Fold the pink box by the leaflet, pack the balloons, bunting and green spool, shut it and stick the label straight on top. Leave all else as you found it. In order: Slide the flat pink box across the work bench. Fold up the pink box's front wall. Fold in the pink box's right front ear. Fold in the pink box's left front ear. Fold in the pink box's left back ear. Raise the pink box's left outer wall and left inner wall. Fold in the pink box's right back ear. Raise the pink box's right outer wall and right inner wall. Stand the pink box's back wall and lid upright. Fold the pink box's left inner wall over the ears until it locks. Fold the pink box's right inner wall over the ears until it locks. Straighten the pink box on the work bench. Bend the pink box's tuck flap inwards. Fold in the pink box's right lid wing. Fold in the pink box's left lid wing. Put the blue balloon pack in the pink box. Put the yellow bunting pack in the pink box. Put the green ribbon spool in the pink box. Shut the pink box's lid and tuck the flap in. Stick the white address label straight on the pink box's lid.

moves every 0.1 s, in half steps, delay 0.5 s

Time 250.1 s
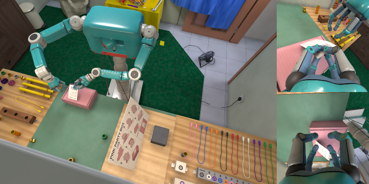C562 R354775403514599496587490548038t500474623i526500623m500526623r474500623e319723473 L382778406418540460450415516000t500506623i506500622m500494623r494500623e497754422

R558528473503500509500 L504524512507500497500
R543534485503500507500 L503526509507500497500
R526542500 L503526507506500499500
R510540507499500502500 L500516507
R504538508
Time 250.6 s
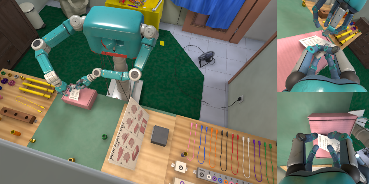C562 R367780397506600498588496547038t500474623i526500623m500526623r474500623e327727461 L383783409418543461449415512000t500506623i506500622m500494623r494500623e498756424

R501534506 L502502501501500498500
R501530503
R499526504 L500500500500500500500
Ri499500500r499500501 Lt500489494i483500489m500518488r520501486
Rt500502500i494500499m500494499r504500500 Lt500496498i494500497m500506497r507500496
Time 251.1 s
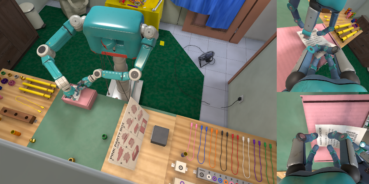C562 R376789394500600500588500548038t500474623i526500623m500526623r474500623e335732454 L383789411419546464448415508000t500506623i506500622m500494623r494500623e498758425

Rt500506498i489500496m500489496r509500497 Lt500501500i501500500m500499500r499500500
Rt500507498i487500496m500487496r512500497 Lt500502500i502500500m500498500r498500500
Ri492500497m500492497r509500498 Lr498500500
Rt500501501i500500501m500500501r501500500 Lt500501499m500499499
Rt500498502i504500502m500503502r496500502 L500502500
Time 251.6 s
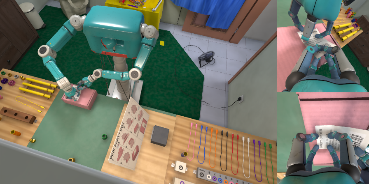C562 R376792394500600498588501547036t500476622i526500623m500526622r476500622e336734454 L383789411419547464447415508000t500506623i507500622m500494623r494500623e498758425

Rt500495503i506500502m500505502r494500502
Ri507500503m500506503r493500503
Rt500494504m500507503r493500503 Lr499500499
Ri506500503r493500503 Li499500499
Rt500494503i506500502m500507502r493500503 Lm500501500
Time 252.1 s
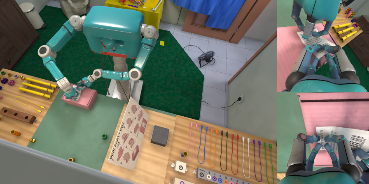C562 R376793393499600498588502547018t500483619i514500619m500515619r486500619e336734454 L383789412419547464447415508004t500509623i509500623m500491623r491500623e498758425

Ri506500502 L501502503
Ri506500502m500506502r493500503 L503500509
Rt500494503 L505500515
L506498523e506512509
L506496528r501500500
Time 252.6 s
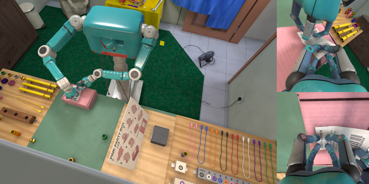C562 R376793394500600499588501547022t500482620i518500621m500517620r483500620e336734454 L383789411419547464447415508005t500509622i509500623m500491622r491500623e498758425

R498520503i505500502 L505494529
Rm500504502 L504494527
L502494523
Lr499500499
Rt500494503 Lt500499500i497500499r498500499
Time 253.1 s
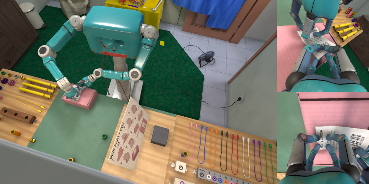C562 R377793394500600499588500547025t500481620i520500621m500520621r482500620e336734454 L384790413420547463447416508005t500509622i509500622m500491623r491500623e499759426

hold
Lt500504501i501500499m500496500r493500500
Lt500508501i505500499m500493500r489500500
Lt500508500i506500499r488500499
Lt500504500i506500501r489500500
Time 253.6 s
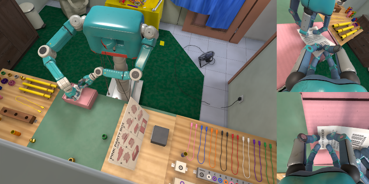C562 R377793394500600500588500548027t500481620i521500621m500521621r482500620e336734454 L385789415420547463447416508005t500509622i510500623m500491623r492500623e499760427

Lr491500500
Lr494500501
Lr500500501
Lr504500501
Lr505500501
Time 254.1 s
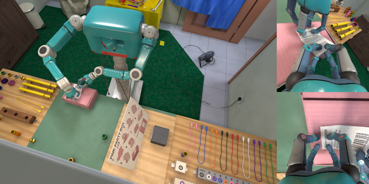C562 R377793394500600499588500548028t500480621i522500621m500522621r481500621e336734454 L385788417420547463447415508016t500515623i513500622m500486623r486500622e499760427

hold
hold
hold
hold
hold
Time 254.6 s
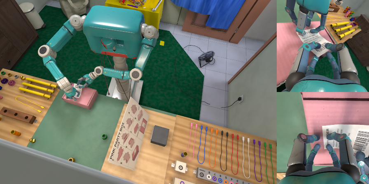C562 R377793394500600499588500547028t500480621i522500621m500522621r481500621e336734454 L385788418419547464447415508019t500517623i516500623m500484623r479500623e500761427

L497504498
hold
hold
hold
Lt500495500i496500500m500504500r506500500
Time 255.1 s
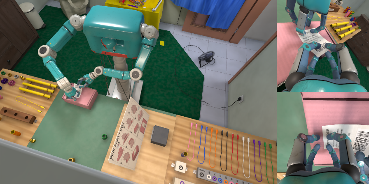C562 R377793394500600499588500547028t500480621i522500621m500522621r481500621e336734454 L385788417419547464447415508019t500517623i516500623m500484623r483500623e500761427

hold
Lt500495500i495500500m500504500
Lt500494500i495500500m500505500r506500500
Lt500495500i495500500m500505500r506500500
Lt500495500i495500500m500505500r506500500
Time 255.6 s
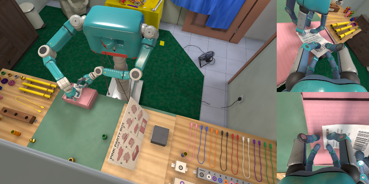C562 R377793394500600499588500547028t500480621i522500621m500522621r481500621e336734454 L385788417419547464447415508019t500517623i516500623m500484623r483500623e499760427

Lt500494500i495500500m500505500r507500499
Lt500499500i494500500m500505500
Lt500495497i494500497m500506497r508500496
Lt500489493i486500491m500514491r516500490
Lt500484489i480500485m500521485r523500484
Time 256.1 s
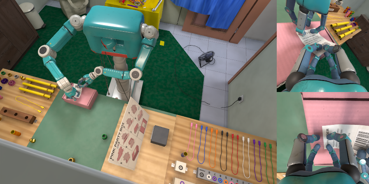C562 R377793394500600499588500547028t500480621i522500621m500522621r481500621e336734454 L385788417419547464447415508006t500509624i511500623m500489623r490500624e499760427

L499504497t500484489i480500485m500521485r523500483
R495512504
R495494504
R488478507501500498500 Lt500484489i479500485m500522484r524500482
R475464510499500494500
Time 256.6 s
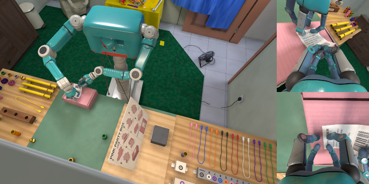C562 R377793394500600499588500547028t500480621i522500621m500522621r481500621e336734454 L385788417419547464447415508001t500507624i507500624m500492624r493500624e499760427

R460462517497500491500t500498500i502500500m500502500r498500500 L500494500
R447466523495502489500 L497486493
R438468526496502488500t500499500m500501500 L497478486
R436468528497502486500 L497474483
R452476521496500488500 L497472483i480500486
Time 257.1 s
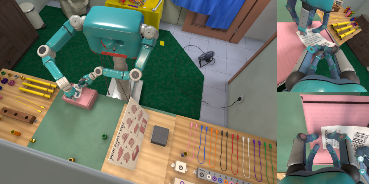C562 R376791394501600500588500547035t500476623i524500623m500524623r476500623e335732455 L385789417419547464447415508000t500506623i506500622m500494622r494500623e499761427

R479488510 L496466481
R496498502500500500500 L495464478
L496464476
L498472482
L500488493t500484489i478500484
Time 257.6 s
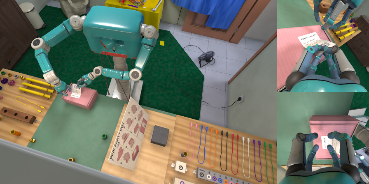C562 R362781400511599497588492546038t500474623i526500623m500526623r475500623e323727467 L384784414419547464447415508000t500506623i506500622m500494622r494500623e499757424

R501502503 L500498500t500486491i481500487m500519487r521501486
hold
Lr521501485
Lt500485490i480500486m500520486r522501484
hold
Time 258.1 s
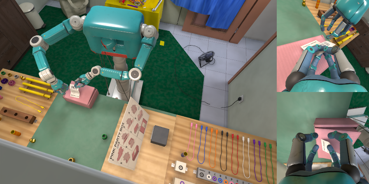C562 R359779401513599496588490547038t500474623i526500623m500526623r475500623e322725469 L383775408419547464447415508000t500506623i506500622m500494622r494500623e498750419

L502502504e502508504
Lt500484490i479500485m500521485r523501484
Li478500484r523501483
Lt500484489m500521484r524501482
Li478500483m500522484r524501482
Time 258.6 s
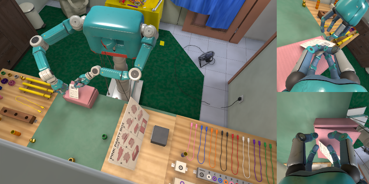C562 R359779401513599496588490547038t500474623i526500623m500526623r475500623e322725469 L383775408419547464447415508000t500506623i506500622m500494622r494500623e498750419

R500502507497500501500t500495500i505500500m500505500r495500500
R500502533488500500500t500490500i510500500m500510500r490500500 L500496500
R500502562479500498500t500491500 L499490497
R502502578475500498500 L501486496
R508506579473500497500 L501488496
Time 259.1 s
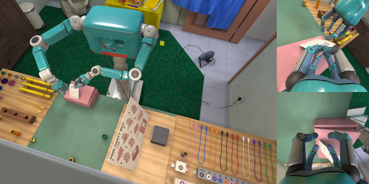C562 R359779401513599496588490547038t500474623i526500623m500526623r475500623e322725469 L383775408419547464447415508000t500506623i506500622m500494622r494500623e498751420

R517512573472498499500 L502494497i477501483m500521485r524501483
R520516571474498500500
R519526558479498498500
R515534539487500498500
R508546520494500498500 L500502500i477501483r524501483
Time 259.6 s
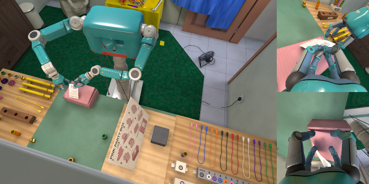C562 R359780412514598483588495548056t500465623i535500623m500535623r466500623e315723484 L383773407419547464447415508000t500506623i506500622m500494622r494500623e498749419

R503550507 Lr524501483
R501548503 Lr524501483
R501540503 Li477501482r524501483
R501538503 Li477501482r524501483
R500532500 Li477501482r524501483
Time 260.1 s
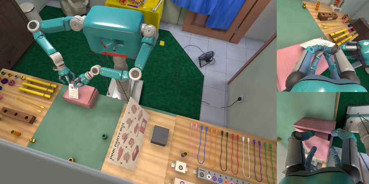C562 R363785428516592464587503548057t500464623i536500623m500536623r465500623e311719502 L383772407419547464447415508000t500506623i506500622m500494622r494500623e498749418

R499516497 Li477501482r523501483
R497504493r500500501 Li477501482r523502483
R493502486e500496486 L498502496500502500500i477501482r523502483
R492502480 L497502493500504500500i477501482r523502483
R491502477r500500501 L498502492500504500500i476501482r523502483
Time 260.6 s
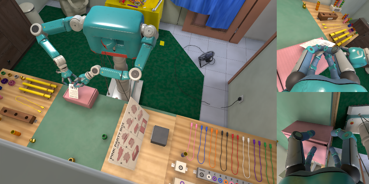C562 R364796428517591463587503549057t500464623i536500623m500536623r464500623e312727503 L383772407419547464447415508000t500506623i506500622m500494622r494500623e498749418

R493498478r500500501 L499502494500504500500i476501481r523502483
R494478484 L499502494500504500500i476501481r523502483
R497456486504500501500t500504500i497500500r504500500 L499502494500504500500i476501481r523502483
R491448473512502500500t500505500i490500500r506500500 L499500494500506500500i476501481r523502483
R487456453521502502500 L499500494t500484490i476501481r523502483
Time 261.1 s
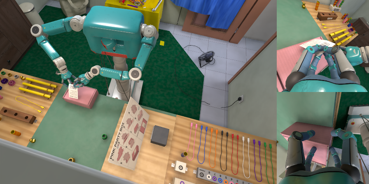C562 R363797426517591463587503549058t500464623i536500623m500536623r464500623e312727501 L383772406419547465448415508000t500506623i506500622m500494622r494500623e498748418

R483464439528502501500t500505500i496500500r506500499 L498502496500502500500i476501481r523502483
R482466433532502502500t500505500i496500500r506500499 Li476501481r523502483
R481466430532502502500t500503500i501500500r502500500 Li476501481r523502483
R483470434529502503500t500504499i492500498m500492499r507500498 Li476501481r523502484
R490482460518500502500t500501500i499500500m500497500r501500500 Li476501481r523502484
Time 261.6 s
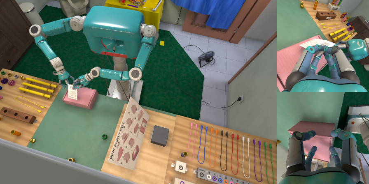C562 R361790420517593467588502548055t500467623i533500623m500536623r467500623e312725496 L383772404417547469448415511000t500506623i506500622m500494622r494500623e499746416

Rm500496500 Li476501481r523502484
Rm500496501r499500501 Li476501480r523502483
Ri501500501 Li476502480r523502483
Rm500495500 L503504499i476502481m500520486r523502484
Rt500503499i496500499m500496499r504500499 L506512502501498503500i476502481r523502484
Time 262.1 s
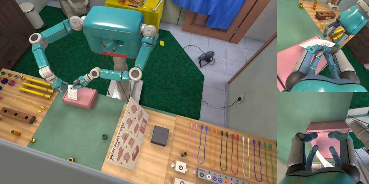C562 R356780402514599493588491546048t500473623i527500623m500535623r473500623e320725473 L382772404417547469448415511000t500506623i506500622m500494622r494500623e499745416

Rt500509497i488500496m500489496r512500496 L509520504501496506500i476502481r523502484
Rt500500501i501500500m500498500r499500500 L508524505i476502481r523502484
Rt500498501i503500501r497500501 L505524503502498501500i476502481r523502484
Rt500495502 L503522507503498499500i476502481r523502484
Rm500502501 L503520514504498501500i476502481r523502484
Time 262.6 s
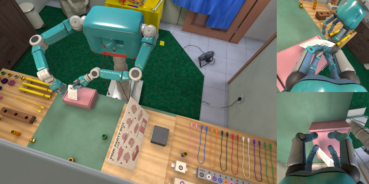C562 R356779401513599496588490546041t500474623i526500623m500529623r474500623e321725471 L383772404417547469448415511000t500506623i506500622m500494622r494500623e499745416

Rt500499500 L505520518506500499500i475502481r523503484
R504502501500504500500t500504500i497500500m500496500r503500500 L505522518507500497500i475502480r523503484
R529506493502518504500t500505498i494500498m500494498r506500498 L505524515507500497500i475502480r523503484
R557508482506534509500t500503500i497500500m500497500r503500500 L503524514508500498500i475502480r523503484
R572510478507542512500t500505499i493500498m500493498r507500498 L502524511508500498500i475502480r523503484
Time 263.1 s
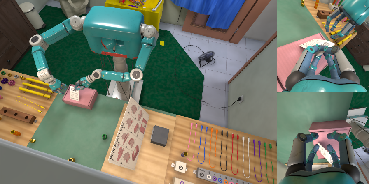C562 R355779401513599496588490546036t500475623i524500623m500525623r476500623e321725471 L384777404417546468450414508000t500506623i506500622m500494622r494500623e501750418

R572512478507544512500t500510496i487500494m500486494r513500494 L503526509508500498500i475502480r523503484
R563516484508542510500t500502499i498500499m500497499r503500499 L502526508508500498500i475502480r523503484e501510510
R556520487506536509500t500497501i504500502m500505502r496500502 L501526506508500498500i475502480r523503484e499510509
R540530497504524505500t500494503 L501524503508500498500i475502480r523503484
R520542506501512503500 L502522501507500497500i475502480r523503484
